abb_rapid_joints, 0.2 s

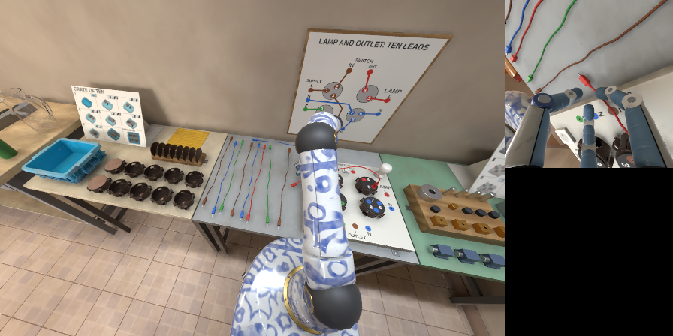R joints -20 53 -39 80 40 84 39, 526 31 74, -34 25 -91, 34 -86 -37, 23, tips 0 -19 146, 17 10 146, -17 9 146. Torso joints 518. Base. Head 12 52. Camera 14 166 716, 61 12 -78, 20 -98 0
MoveAbsJ [-20.2,52.9,-39.1,79.8,40.1,84.4,38.7], vmax, fine, tool0;
g_MoveTo 22.8;
Set_thumb [0.0,-19.3,146.3];
Set_index [17.2,9.7,146.5];
Set_middle [-16.7,9.4,146.3];
Set_torso [517.6];
Set_base [0.0,0.0,0.0];
Set_head [11.6,51.6];

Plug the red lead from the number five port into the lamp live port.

MoveAbsJ [-20.3,53.0,-38.9,80.5,40.5,83.3,38.3], vmax, fine, tool0;
g_MoveTo 22.9;
Set_thumb [0.0,-19.4,146.0];
Set_index [17.3,9.7,146.4];
Set_middle [-16.6,9.4,146.2];
Set_base [0.1,-0.1,0.0];
